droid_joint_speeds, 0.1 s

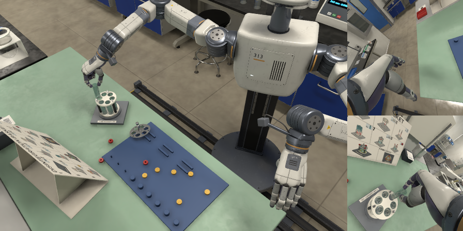R joints 66 117 -69 104 68 -57 50, 345 -703 190, 4 -9 -100, 64 -77 9, 10, tips 15 30 124, 15 64 125, 7 45 62, -10 43 56, -22 42 51. L joints 80 30 -60 100 52 -98 56, 608 112 230, 0 0 -100, -100 0 0, 96, tips 15 12 123, 21 -106 124, 4 -106 125, -13 -107 122, -28 -104 102. Torso joints 625. Base. Camera 1084 14 1008, -61 -28 -74, -37 93 -6

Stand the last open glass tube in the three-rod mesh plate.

[-0.01, -0.01, -0.05, 0.01, -0.04, 0.05, 0.04, 1.00, 0.000, 0.000, 0.000, 0.000, 0.000, 0.000, 0.000, 0.000, 0.000, 0.000, 0.000, 0.000, 0.000, 0.000, 0.000, 0.00, 0.00, 0.00, 0.00, 0.00, 0.00, 0.00, 0.00, 0.000, 0.000, 0.000, 0.000, 0.000, 0.000, 0.000, 0.000, 0.000, 0.000, 0.000, 0.000, 0.000, 0.000, 0.000, 0.000, 0.000, 0.000, 0.00]
